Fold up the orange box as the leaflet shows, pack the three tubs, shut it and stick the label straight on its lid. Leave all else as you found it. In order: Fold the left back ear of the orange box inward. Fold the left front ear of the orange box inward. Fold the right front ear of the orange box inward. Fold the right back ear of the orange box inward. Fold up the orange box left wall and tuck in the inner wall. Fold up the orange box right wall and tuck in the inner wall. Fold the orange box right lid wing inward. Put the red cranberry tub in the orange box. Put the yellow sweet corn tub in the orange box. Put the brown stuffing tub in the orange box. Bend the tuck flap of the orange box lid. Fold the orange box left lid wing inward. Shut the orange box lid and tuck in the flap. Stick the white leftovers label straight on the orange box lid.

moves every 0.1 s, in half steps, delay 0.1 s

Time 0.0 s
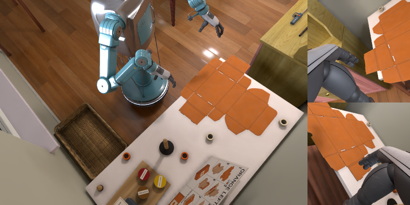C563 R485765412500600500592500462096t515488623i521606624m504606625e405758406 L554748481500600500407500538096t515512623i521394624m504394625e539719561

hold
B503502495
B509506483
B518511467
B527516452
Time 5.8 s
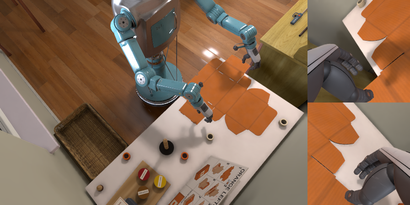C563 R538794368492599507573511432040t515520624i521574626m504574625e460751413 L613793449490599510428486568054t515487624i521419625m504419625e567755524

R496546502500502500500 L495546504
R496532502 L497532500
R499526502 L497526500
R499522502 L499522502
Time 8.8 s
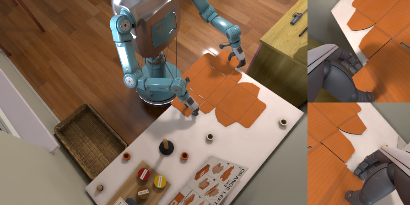C563 R521800384494600507571510430039t515520624i521573626m504574625e439765419 L597800464490599510429486569056t515488624i521418625m504418625e559768541

R484502515i500501500 L488500513502502501500
R501502498 L504500498
R521502478 L520500480500500500500
R532500467 L530500470
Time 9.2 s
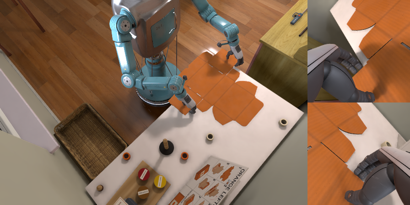C563 R521800384493599507571510430039t515520624i521572625m504574625e439765419 L597800464490599511429485569056t515488624i521418625m504418625e559768541

R535500466499498502500 L531500468500498500500
R535500466i500502500 L530500470
R533500469500498500500i500503500 L527500473
hold
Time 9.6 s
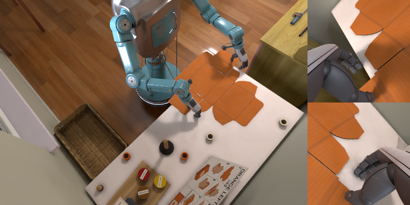C563 R528800377492599507571511431039t515520624i521573625m504574625e447761417 L603800458489599511429485569056t515488624i521418625m504418625e562764534

R499502502 L500500500
R481502519 L484500515
R470502527 L474500525
R465502534500502500500 L470500530
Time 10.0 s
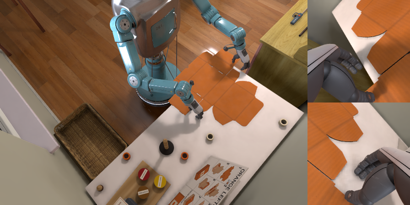C563 R525800380493599507572510431040t515520624i521576625m504574625e444763418 L601800460490599510429485569056t515488624i521418625m504418625e560766537

R465502534 L470500530
R465502534i500499500 L470500530500502500500
R467502531 L471502529
R479502522 L481502519
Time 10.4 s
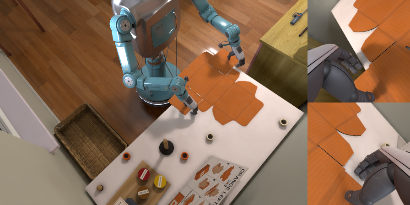C563 R519800386493600507571510430040t515520624i521575625m504574625e436766420 L595800466490599510429486569056t515488624i521418625m504418625e558769544

R491502508502502501500i501498500
Ri501498501m500500501
hold
R500502500
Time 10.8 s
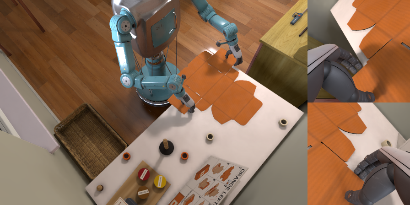C563 R517800388493599507570510430040t515520624i522574626m504574625e435766421 L594800467490599510429486569056t515488624i521418625m504418625e557770544

R509490512498498499500t500494500i500505500m500506500 L508488496493500502500t500493500i500506500m500505500
R525468533495498496500t500493500i499508499m500507499 L524468488480500503500t500487500i500511500m500511500
R538458563494500495500e526504509 L536460482467498511500t500487500i500512500m500512500
R542470591494500498500i499503500 L538472479458496526500t500489500i500512500m500512500
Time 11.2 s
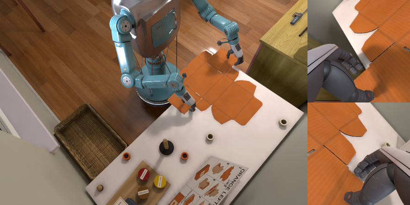C563 R520796392495600505571507430050t515515624i521580626m504580625e438767422 L597796465488599501430491570040t515480624i521425626m504425625e558769545

R543486607494500498500m500501500 L539484477455498537500t500490500i500513500m500512500
R545494610t500499500 L539490474453498540500t500490500i500513500m500512500
R543500607497500500500 L533498472452498542500t500490500i500506500m500505500
R542512598497500500500 L525514473452496542500t500497500i500505500m500505500
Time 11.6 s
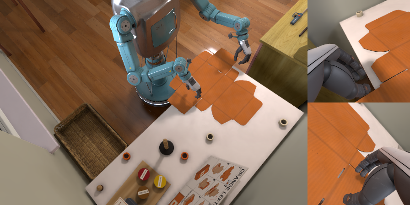C563 R529793414496600502571504430054t515513624i521581626m504581625e447771430 L604792459464588470430496571013t515468625i521441626m504440625e560768544

R540520594497500500500e539504524 L516528475452496542500t500498500i500502500m500501500
R538522593e539500521 L511536476452494542500t501494498i500507498m500503499
R529522571 L505530479462496531500t500498500i500501500m500502500
R514524538500498500500 L500518490481498516500t500495499i500503499m500502500
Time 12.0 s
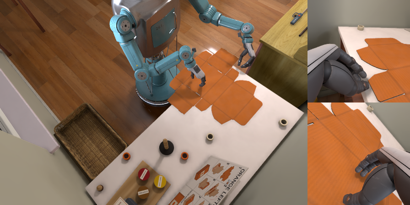C563 R538797435496600499571503429054t515512624i521581626m504581625e455772437 L606797452442555441429500570002t516462624i521446625m504443625e559768538

R501526508 Lt501491497i499505498m500503499
R496526499 L500500500t500501500i500498500m499500500
R497522500 Lm500499500
Ri501501500
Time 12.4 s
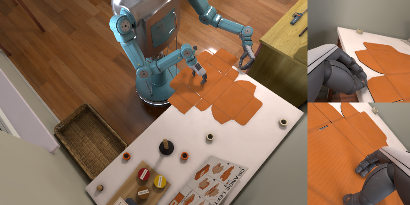C563 R538800436497600498571501430054t515512624i520580626m504581625e454773438 L606798452441553439429500570000t516459623i521446625m504445625e558767537

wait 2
Ri502502500
hold
Ri502503500
L503502500
Ri501503501
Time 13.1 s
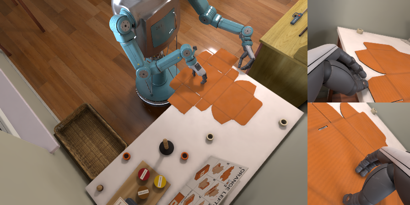C563 R538800436498600498571500430054t515513624i521580625m504581625e454773438 L606798452441553439429500570004t515462624i521443625m504443625e559767537

hold
Rm500500501
Ri502503501
R496520502502500504500
R495520504492500497500i502504501
R494518505484498488500
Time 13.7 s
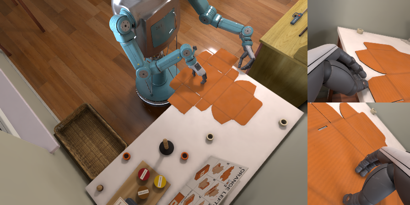C563 R538800437500600496571497429054t515513624i521581625m504581625e453773438 L606798452441553439429500570004t515462624i521443625m504443625e559767537

R492520504480498483500
R492520504479500482500
R492518504477500481500t500499501
R493518502479500482500 L500502497
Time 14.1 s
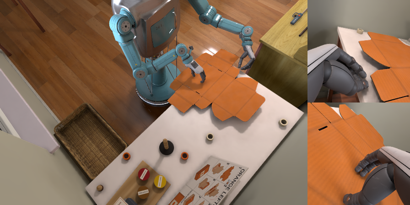C563 R538800437515597481569476432054t515513624i522582626m504581626e446776440 L606798452441553439429500570004t515462624i521443625m504443625e559767537

R497518500486498489500i500502501 L490502487
Ri500502500m499500499 L479502477
R501518496499500502500t500498500i500502500m500500499 L474502471
R499518494502500504500 L473502473e490506497
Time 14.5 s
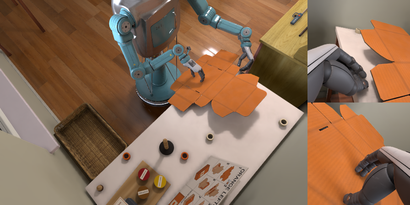C563 R537800438521594475567467434053t515513625i521582626m504581625e443777440 L603798448441553439429500570004t515462624i521443625m504443625e556769536

R500516493509500512500e512494491 L481502481e496502505
R504516491517500520500t501497500i500502500e524492488 L494502491e502500507
R506516489522500524500i500501500 L498502493e502500504
R504518491524500525500 Lt500501501
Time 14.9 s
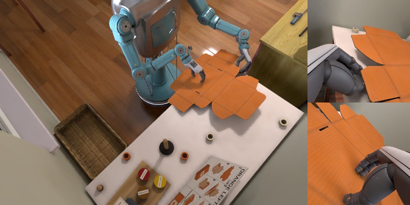C563 R538800437509599487571484431054t514513624i521581625m504581625e448775439 L600798445441553439429500570004t515462624i521443625m504443625e556769537

R502520491524500525500 L496500495
R500520493522500524500 L493498492
R498520496514500518500 L479488482498498499500
L463478470498496499500i500501500e485514514
